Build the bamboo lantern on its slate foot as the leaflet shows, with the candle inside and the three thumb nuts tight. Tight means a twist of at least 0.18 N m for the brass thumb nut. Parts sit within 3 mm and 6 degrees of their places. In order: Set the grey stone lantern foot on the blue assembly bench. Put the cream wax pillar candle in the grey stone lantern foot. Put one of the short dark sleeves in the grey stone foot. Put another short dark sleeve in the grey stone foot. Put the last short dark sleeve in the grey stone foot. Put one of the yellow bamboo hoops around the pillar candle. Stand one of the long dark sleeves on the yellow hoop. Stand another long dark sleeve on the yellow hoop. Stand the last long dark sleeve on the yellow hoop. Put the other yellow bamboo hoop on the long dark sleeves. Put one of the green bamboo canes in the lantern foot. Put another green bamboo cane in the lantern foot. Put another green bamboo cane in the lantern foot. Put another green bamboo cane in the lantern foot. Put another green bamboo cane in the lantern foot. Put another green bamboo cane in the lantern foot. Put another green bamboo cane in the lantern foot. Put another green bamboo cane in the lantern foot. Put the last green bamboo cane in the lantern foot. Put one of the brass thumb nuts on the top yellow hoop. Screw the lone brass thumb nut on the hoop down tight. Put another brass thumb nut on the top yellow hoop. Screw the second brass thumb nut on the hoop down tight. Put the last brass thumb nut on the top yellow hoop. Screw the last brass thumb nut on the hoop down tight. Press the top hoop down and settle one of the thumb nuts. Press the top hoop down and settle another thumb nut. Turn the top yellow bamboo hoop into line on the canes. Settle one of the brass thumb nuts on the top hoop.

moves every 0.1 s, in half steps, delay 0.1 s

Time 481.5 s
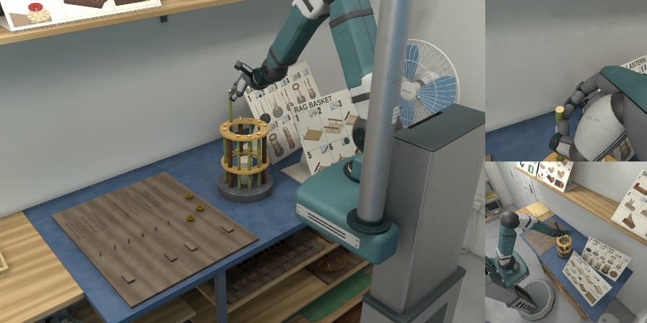C529 R486647630437577510509494599000t518535606i520554609m507545563e553547546

hold
hold
R502502500498500500500
R502506502498502500500
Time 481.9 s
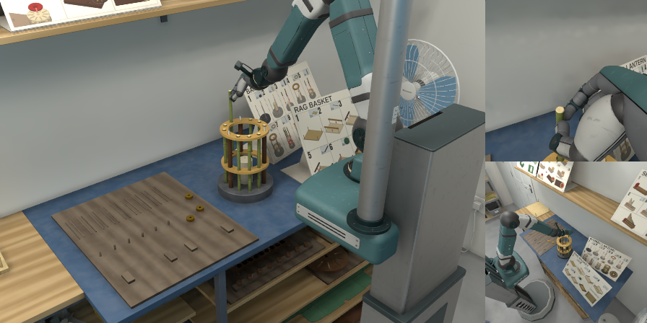C529 R486647630437577510509494599000t518535606i519554608m507545563e553547546

R500508504496502500500
R500508506496502500500
R500506504496502500500
R502506502
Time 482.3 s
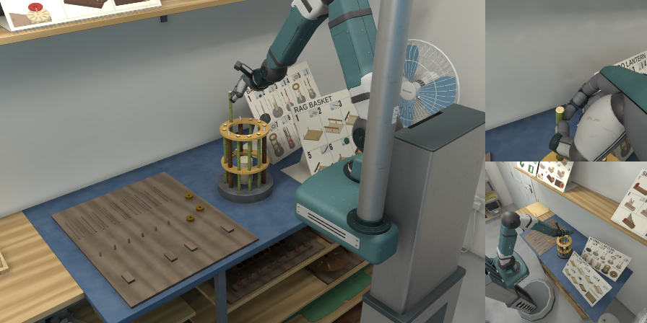C529 R486649631437577509510496599000t518535606i519554608m507545563e552548547

hold
hold
hold
R500502500
R500504502
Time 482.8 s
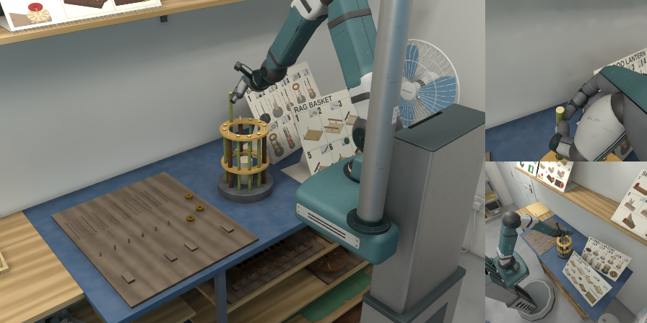C529 R486650631437577509511497599000t518535606i519554608m507545563e552548547

R500508502498500500500
R500510502
R500512500500500500500
R500510500
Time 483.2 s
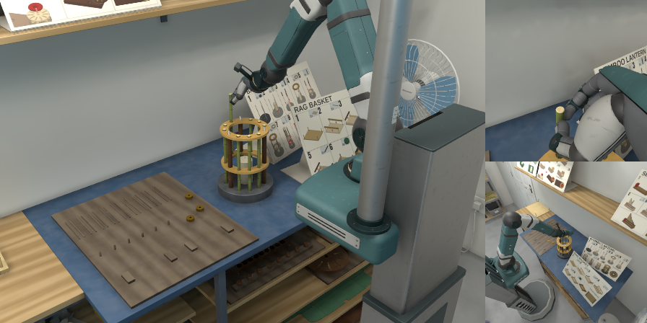C529 R486651631437577508511498599000t518535606i519554608m507545563e552549548

R500510500
R500510500
R500512500
R500512500
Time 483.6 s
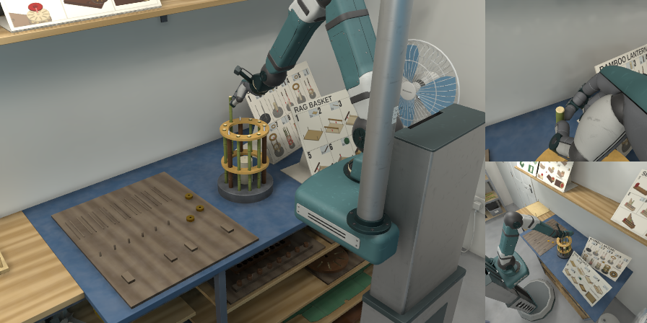C529 R486653631437577509511498599000t518535606i519554608m507545563e551549549

R500512500
R502512500
R502510502
R500510502
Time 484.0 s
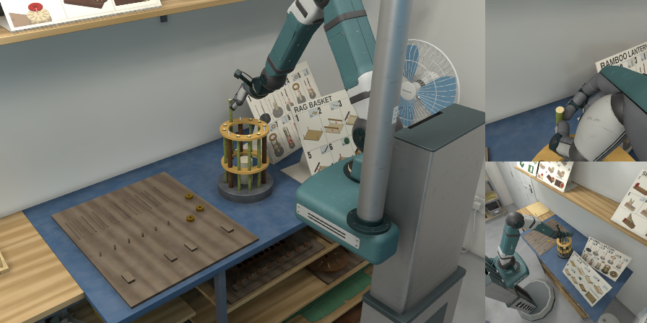C529 R486656631437577509511498599000t518535606i519554608m507545563e550550551

R500512500
R500512500
R500512500
R500510500
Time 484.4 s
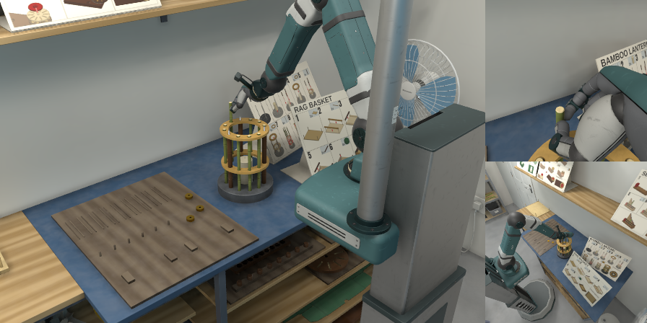C529 R486658631437577509511498599000t519534606i519554608m507545563e549551552

R500510502
R500510502
R500512500t500508497i502491494
R500512500t500507497i502492494
